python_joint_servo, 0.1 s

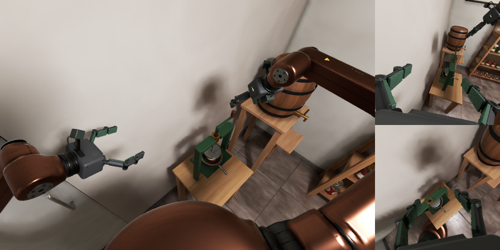R joints -27 119 40 100 -70 67 24, 517 -410 1369, 48 2 -88, -2 -100 -4, 100. L joints 41 64 -6 133 -95 66 8, 441 89 1374, 53 -70 -47, -83 -55 -11, 138. Torso joints 567. Camera 61 -21 1863, 62 -17 -77, -27 -96 0
right.servo_j([-0.470, 2.086, 0.697, 1.752, -1.219, 1.166, 0.415])
right.gripper.move(0.100)
left.servo_j([0.718, 1.116, -0.113, 2.329, -1.657, 1.147, 0.141])
left.gripper.move(0.138)
torso.move(0.567)

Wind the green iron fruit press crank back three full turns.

right.servo_j([-0.677, 2.262, 0.694, 1.612, -1.134, 1.082, 0.433])
left.servo_j([0.717, 1.115, -0.113, 2.328, -1.655, 1.147, 0.138])
